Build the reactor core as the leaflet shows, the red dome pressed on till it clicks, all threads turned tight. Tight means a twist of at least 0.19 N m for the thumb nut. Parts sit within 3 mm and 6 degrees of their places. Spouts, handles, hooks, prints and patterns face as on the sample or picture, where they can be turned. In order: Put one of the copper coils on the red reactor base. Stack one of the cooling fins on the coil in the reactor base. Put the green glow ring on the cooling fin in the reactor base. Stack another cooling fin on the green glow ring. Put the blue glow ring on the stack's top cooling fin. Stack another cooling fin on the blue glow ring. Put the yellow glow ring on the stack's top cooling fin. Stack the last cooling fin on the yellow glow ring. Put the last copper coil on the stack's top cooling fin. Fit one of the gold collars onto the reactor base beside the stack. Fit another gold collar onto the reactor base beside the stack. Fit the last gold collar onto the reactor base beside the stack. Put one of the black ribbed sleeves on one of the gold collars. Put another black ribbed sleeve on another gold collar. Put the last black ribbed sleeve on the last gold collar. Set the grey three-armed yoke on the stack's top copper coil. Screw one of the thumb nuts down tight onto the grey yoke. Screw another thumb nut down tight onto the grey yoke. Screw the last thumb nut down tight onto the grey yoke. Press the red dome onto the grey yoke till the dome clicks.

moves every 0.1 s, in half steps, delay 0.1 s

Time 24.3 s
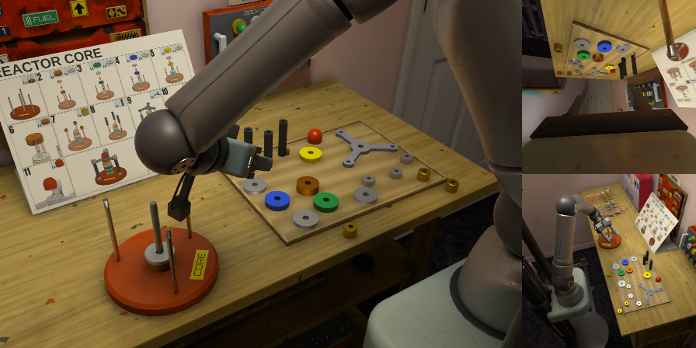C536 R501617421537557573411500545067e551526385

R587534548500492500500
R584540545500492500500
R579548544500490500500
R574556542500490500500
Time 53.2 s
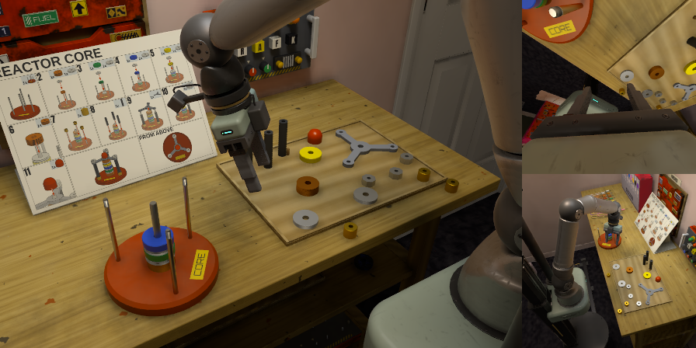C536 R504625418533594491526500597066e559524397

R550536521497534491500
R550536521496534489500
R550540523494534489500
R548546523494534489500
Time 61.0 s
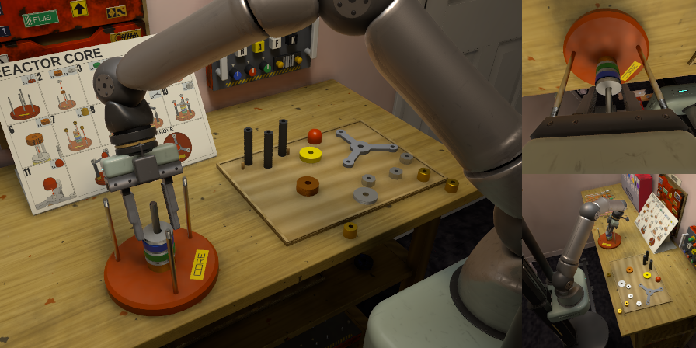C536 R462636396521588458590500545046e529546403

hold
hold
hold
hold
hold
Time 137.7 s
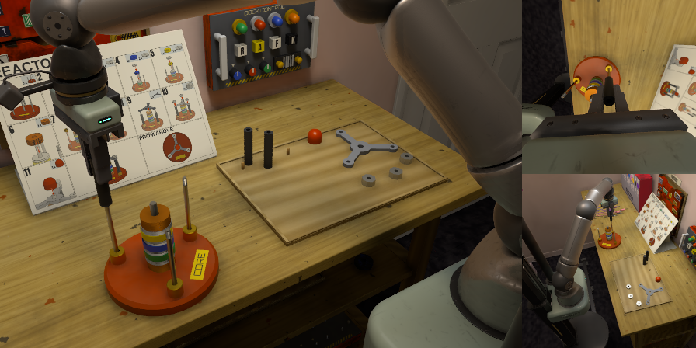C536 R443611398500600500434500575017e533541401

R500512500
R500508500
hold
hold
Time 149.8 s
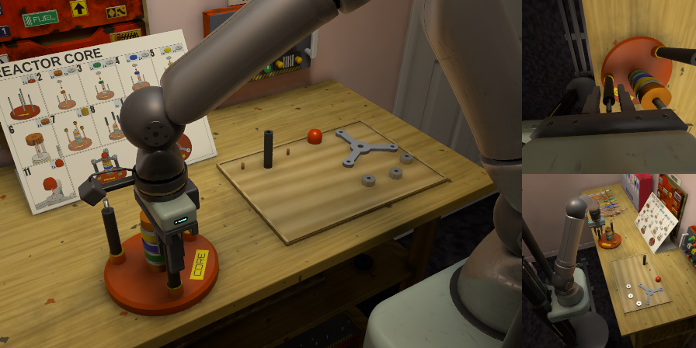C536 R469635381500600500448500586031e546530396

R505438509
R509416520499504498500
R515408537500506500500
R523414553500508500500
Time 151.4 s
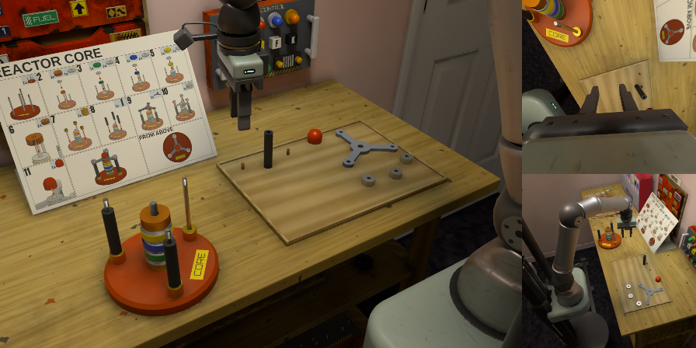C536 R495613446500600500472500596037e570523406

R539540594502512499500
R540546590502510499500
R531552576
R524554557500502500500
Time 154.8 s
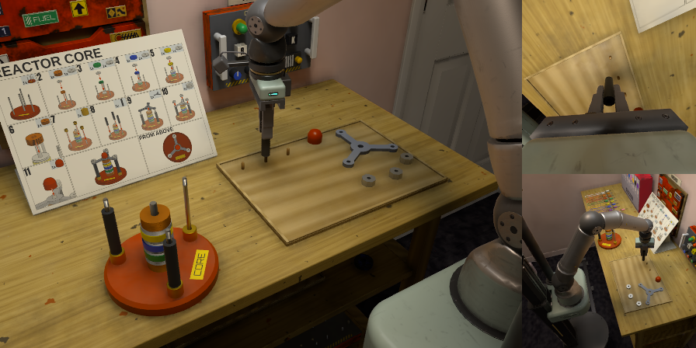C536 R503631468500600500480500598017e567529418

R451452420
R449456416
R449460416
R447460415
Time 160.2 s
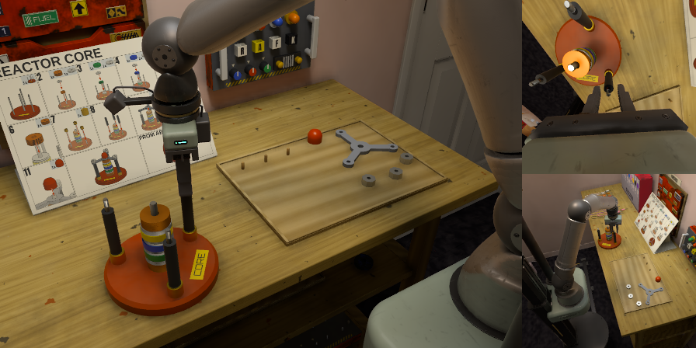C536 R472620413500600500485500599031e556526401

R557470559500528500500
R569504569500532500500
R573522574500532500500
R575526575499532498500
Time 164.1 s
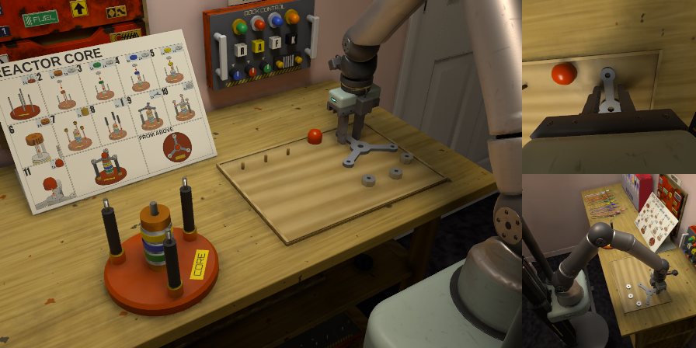C536 R553656498500600500587500550031e576537435

hold
R500500500
hold
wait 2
R497484499
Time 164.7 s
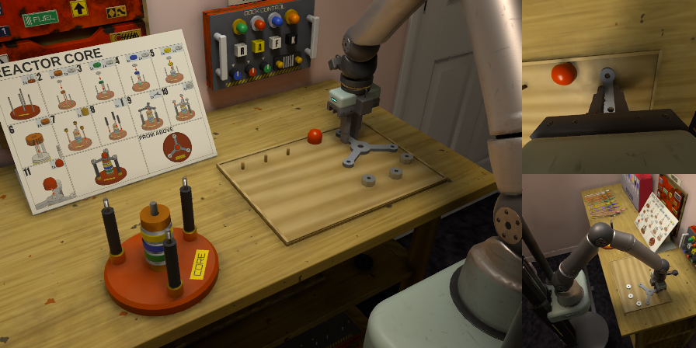C536 R553656499500600500587500550016e576537435

R494468494
R474454473500498500500
R451448451500494500500
R436450438499488498500
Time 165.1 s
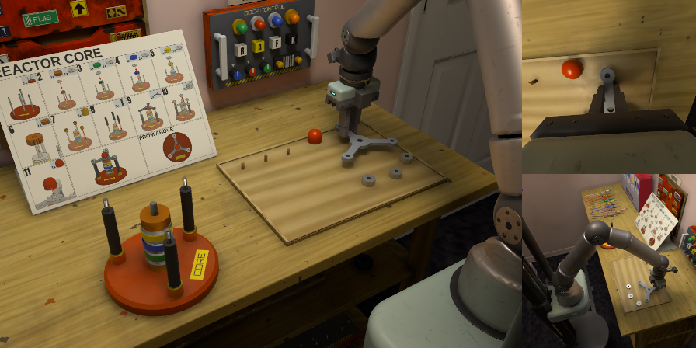C536 R549648495500600500586500551016e575532427

R429460431499484498500
R428466428500480500500
R427466426498476501500
R426468426498474501500
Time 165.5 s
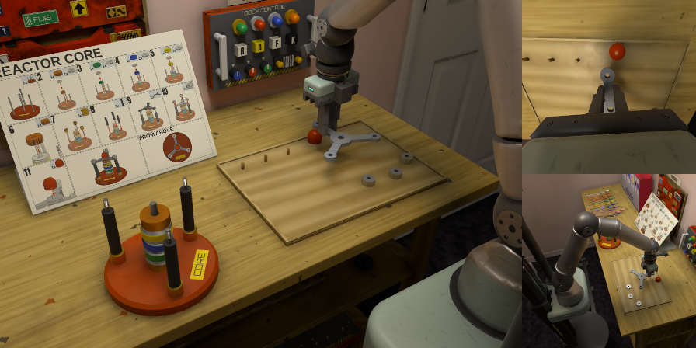C536 R534639479500600501578499562016e573526416

R424470427500474500500
R425470425500474500500
R426470426498474501500
R426468426498474501500
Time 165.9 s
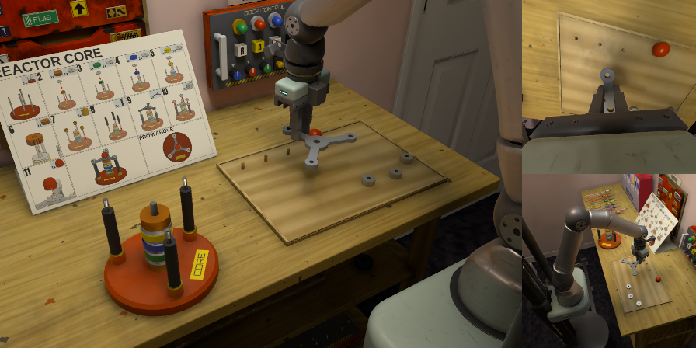C536 R518632462500600500564500577016e571523408

R426468426500474500500
R426468426500474500500
R426470428500474500500
R426470428500474500500
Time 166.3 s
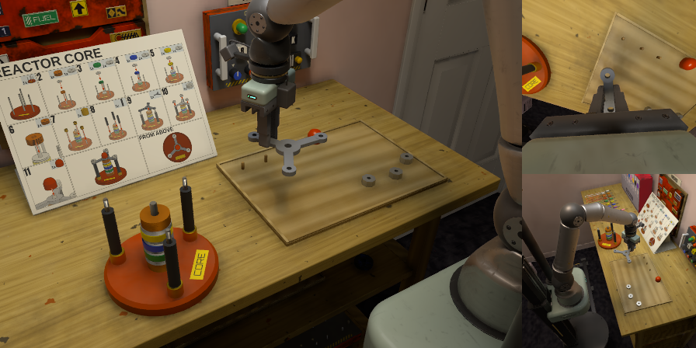C536 R501625445500600500548500588016e568523402

R425470425498474501500
R426470426498476501500
R426474426500476500500
R425478425500474500500
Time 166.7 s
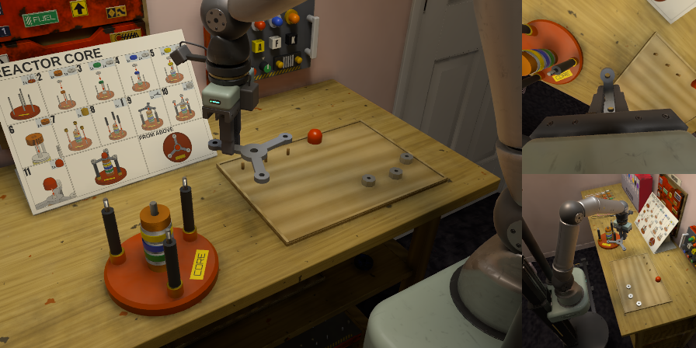C536 R485619429500600500529500596016e562524400

R425482425500474500500
R423486425500478500500e455520505
R423490425498482501500e451524505
R430500433498488501500
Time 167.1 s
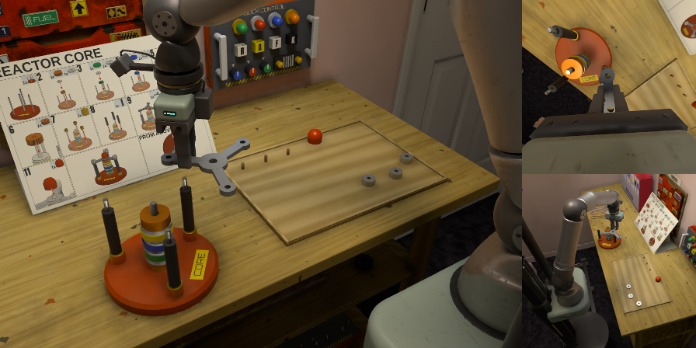C536 R468615411501600500512500599016e551528400

R441510440500492500500
R461516461
R481518481
R494512494
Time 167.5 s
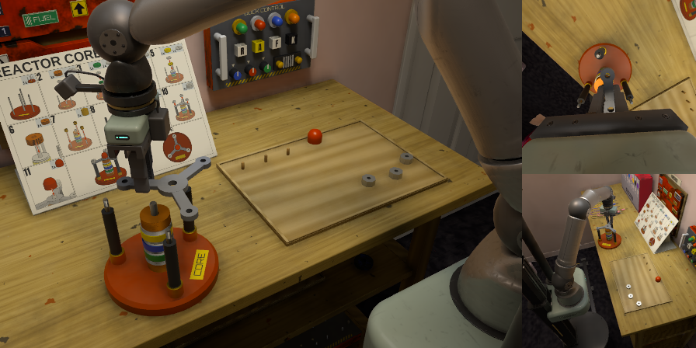C536 R457617400501600500507500600016e543533398

hold
hold
hold
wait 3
R486502496
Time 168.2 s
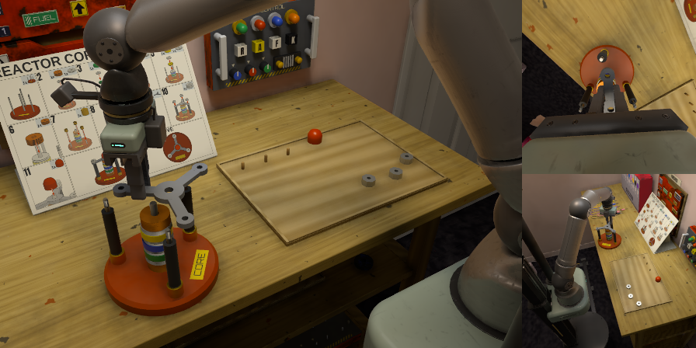C536 R457618400500600500507500600016e543533398

R475504494
R472506493
R476504493
R486502496
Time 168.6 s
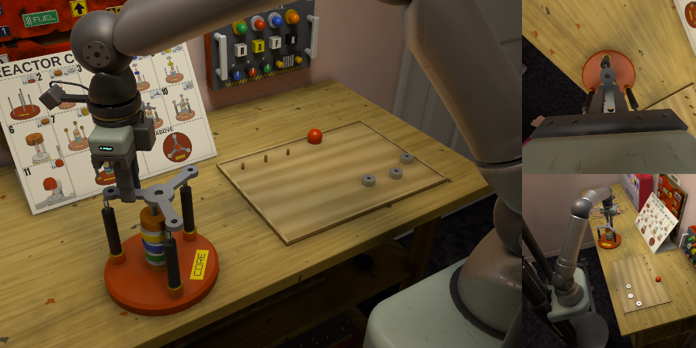C536 R452619398500600500507500600016e538536398

hold
hold
R500498500
R500500500
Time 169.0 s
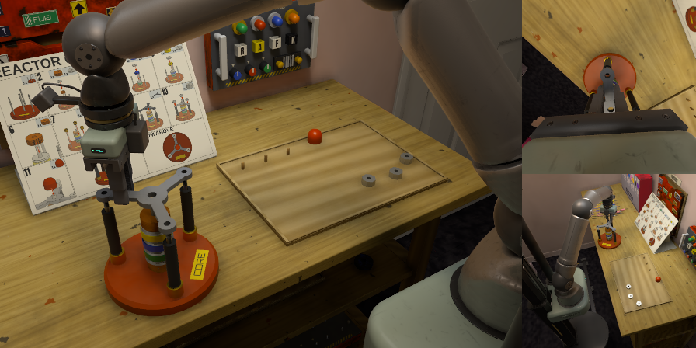C536 R451619398500600500507500600016e538537398

R500504500
R500508500
R500510500
R500512500
R500512500500498500500
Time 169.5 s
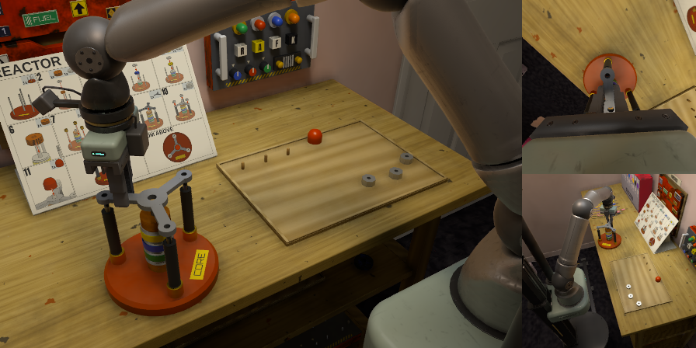C536 R451621398500600500507500600016e537537399

R500510500
R500510500
R500512500
R500512500
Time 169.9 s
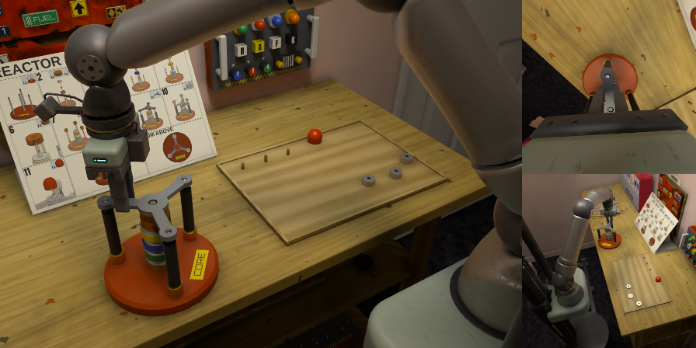C536 R451624398500600500506500600016e537538399

R500512500
R500512500
hold
R500506500
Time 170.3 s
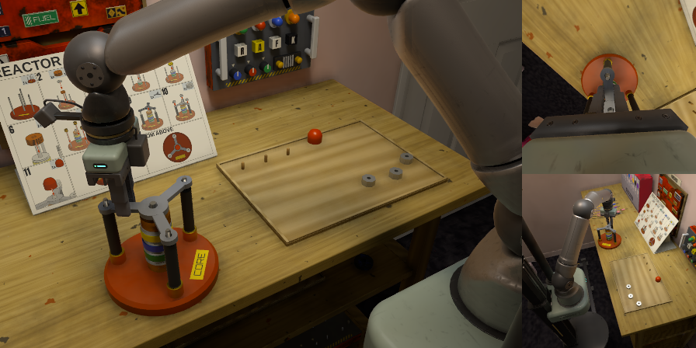C536 R451625398501600501506499600016e536538399

R500500500500500500500
hold
hold
hold
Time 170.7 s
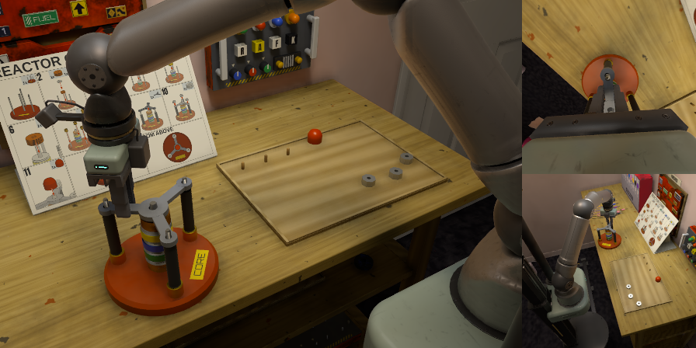C536 R451625398500600500506500600016e536538399

hold
hold
R501502502
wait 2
R500504500500500500511
hold
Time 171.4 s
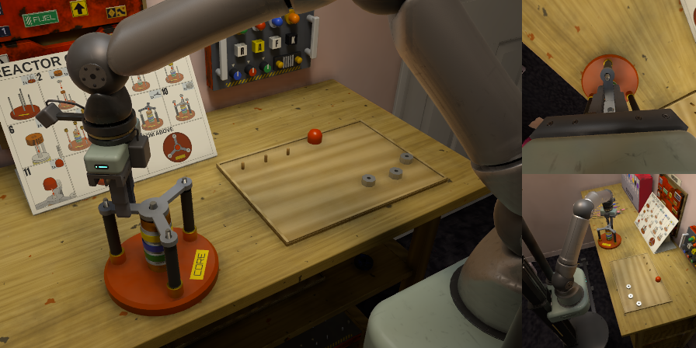C536 R451625398500600500506500600016e536538399

hold
hold
hold
hold
R503484501
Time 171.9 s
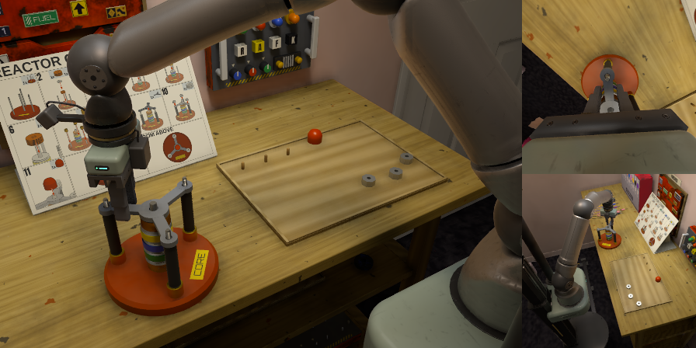C536 R451626398500600500506500600027e536538399

R510470505500500500517
R534460518
R558458533
R580472542
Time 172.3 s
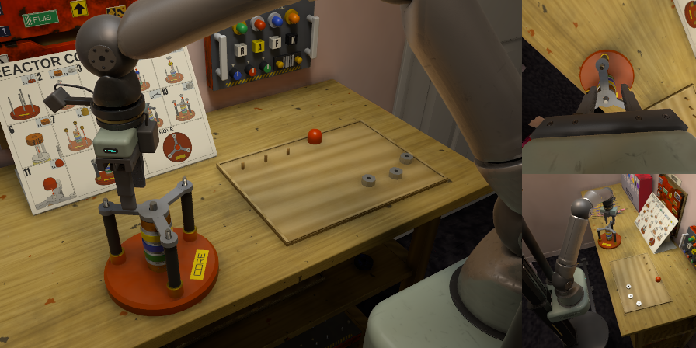C536 R458618402500600500506500600044e544532399

R591492547
R594508550
R594516550
R591520549
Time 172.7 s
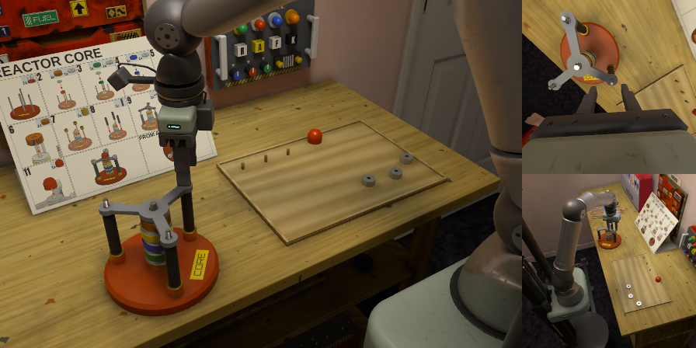C536 R478619413500600500506500600044e560524398

R591524549
R591526549
R591524549
R591524549
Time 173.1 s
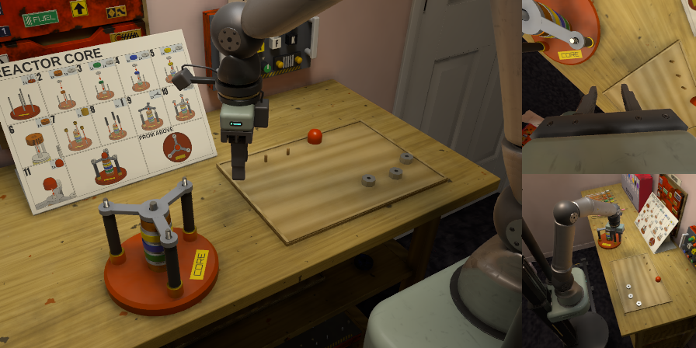C536 R498624425500600500506500600044e571520396

R591524549
R591524549
R591526549
R592526551
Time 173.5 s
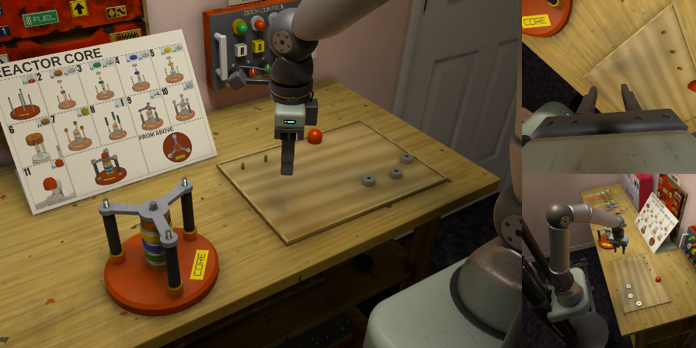C536 R518630436500600500506500600044e579518394

R589524549
R591524549
R591526549
R591530549
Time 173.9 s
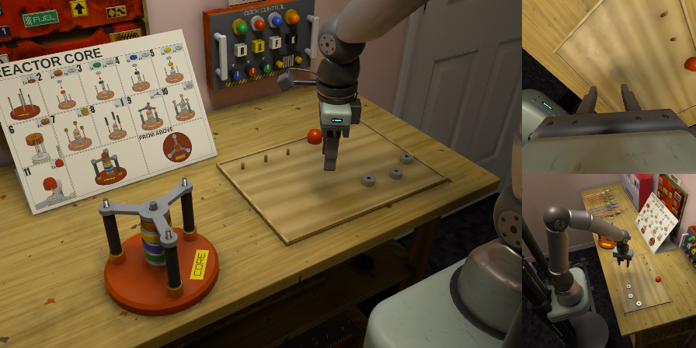C536 R538636447500600500506500600044e583517395

R587534548
R575540539
R560544532
R536538519
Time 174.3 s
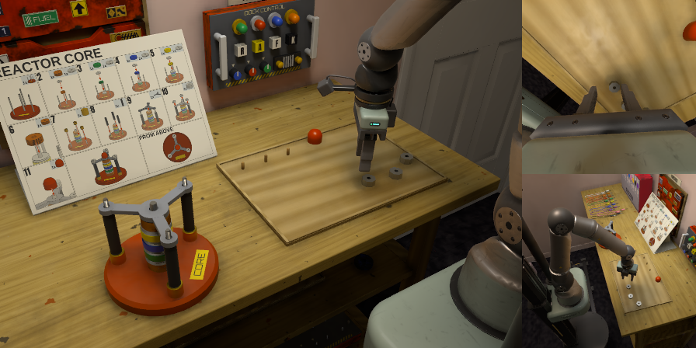C536 R555644456500600500506500600044e585519402

R515528507
R503514501
hold
R500500500
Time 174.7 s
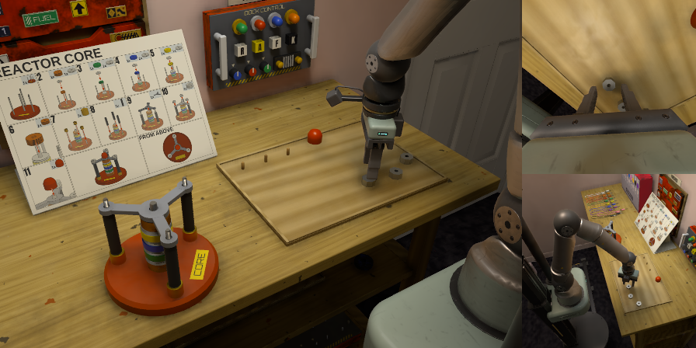C536 R557648457500600500506500600044e584520406

R500500500
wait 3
R500508500
R500518500
R500528500
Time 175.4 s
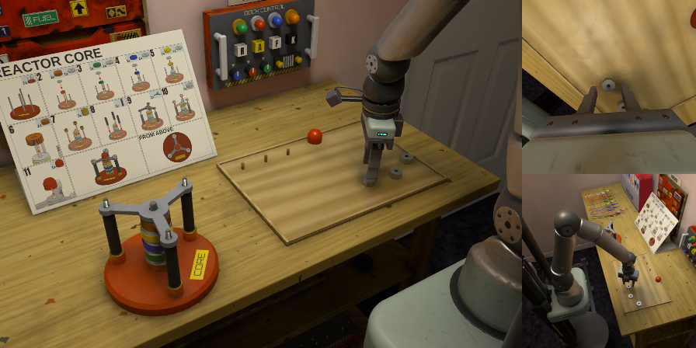C536 R557649457500600500506500600044e584521407

R501530502
R502524499
R500516500
R500508500
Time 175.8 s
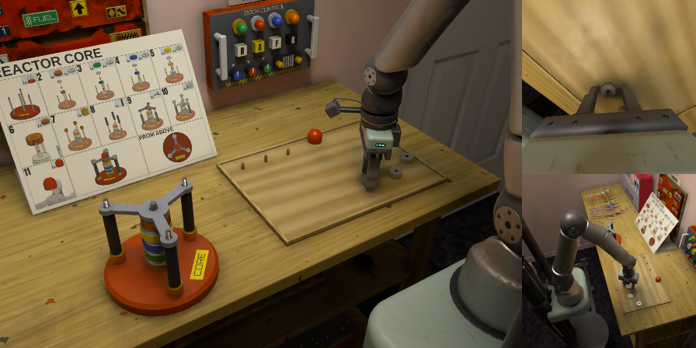C536 R557655457500600500506500600044e582523412

hold
hold
R500500500500498500470
hold
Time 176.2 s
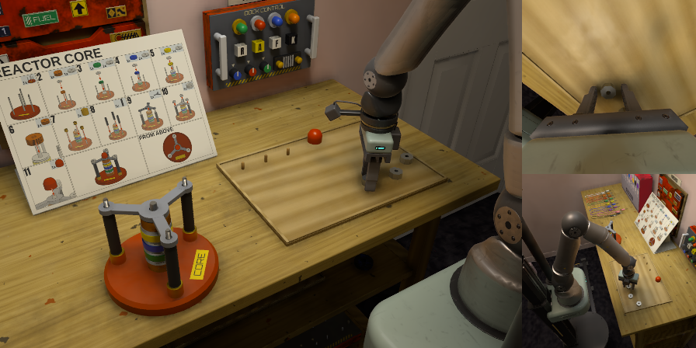C536 R557656458500600500506500600042e582523412

R500500500500500500500
hold
hold
hold
R499486498
